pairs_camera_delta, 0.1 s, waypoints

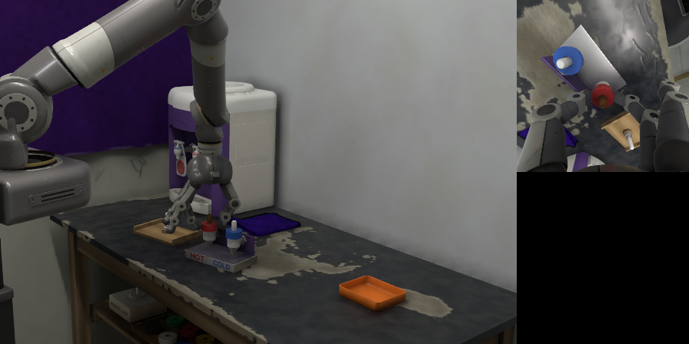R -123 124 1745, -2 97 24, -98 2 -17, 33, tips 0 -30 175, 30 97 176, 0 27 177, -30 105 172. Base. Camera 635, 2 -97 -24

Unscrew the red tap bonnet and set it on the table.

position x=+0 y=-3 z=-1 rotation rx=+0.7 ry=-33.4 rz=-8.2 grip=-14 thumb thumb_x=+0 thumb_y=+29 thumb_z=-12 index index_x=+0 index_y=+0 index_z=+0 middle middle_x=+0 middle_y=-42 middle_z=-21 ring ring_x=+0 ring_y=+3 ring_z=-3 | base forward=+1 left=+0 turn_left=+0.0
